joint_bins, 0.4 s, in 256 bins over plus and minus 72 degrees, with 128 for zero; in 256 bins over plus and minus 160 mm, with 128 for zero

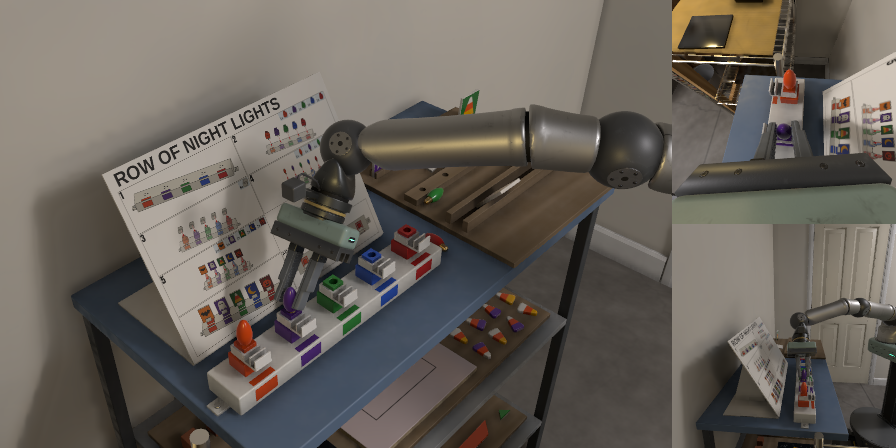R joints -16 72 -20 31 60 68 -81, 799 270 964, 18 61 -77, 96 -28 0, 21. Torso joints 537. Base. Camera 493 1015 1703, 24 -76 -61, -95 -30 0

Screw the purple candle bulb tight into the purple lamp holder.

117 114 121 161 137 104 134 39 128 128 128 128
